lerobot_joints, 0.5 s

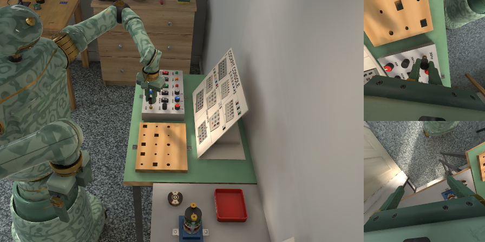R joints 147 59 -120 111 -103 116 -173, 424 -308 260, 0 0 -100, 0 100 0, 110. L joints 126 71 -126 124 120 -92 156, 397 332 77, -1 0 -100, -98 20 1, 20. Torso joints 297. Base. Camera 763 -707 969, -16 72 -68, 96 26 5
{"right_j1.pos": 147.1, "right_j2.pos": 59.2, "right_j3.pos": -119.5, "right_j4.pos": 110.6, "right_j5.pos": -102.6, "right_j6.pos": 116.1, "right_j7.pos": -172.5, "right_grip.pos": 100, "left_j1.pos": 126.4, "left_j2.pos": 70.5, "left_j3.pos": -126.0, "left_j4.pos": 123.7, "left_j5.pos": 119.6, "left_j6.pos": -92.2, "left_j7.pos": 156.2, "left_grip.pos": 18, "t1.pos": 297.1, "forward.pos": 0.0, "left.pos": 0.0, "turn_left.pos": 0.0}

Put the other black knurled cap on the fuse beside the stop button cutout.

{"right_j1.pos": 147.2, "right_j2.pos": 59.2, "right_j3.pos": -119.5, "right_j4.pos": 110.6, "right_j5.pos": -102.6, "right_j6.pos": 116.1, "right_j7.pos": -172.5, "right_grip.pos": 100, "left_j1.pos": 125.8, "left_j2.pos": 70.7, "left_j3.pos": -126.3, "left_j4.pos": 123.9, "left_j5.pos": 118.6, "left_j6.pos": -91.9, "left_j7.pos": 156.6, "left_grip.pos": 16, "t1.pos": 297.1, "forward.pos": -0.1, "left.pos": 0.1, "turn_left.pos": 0.0}
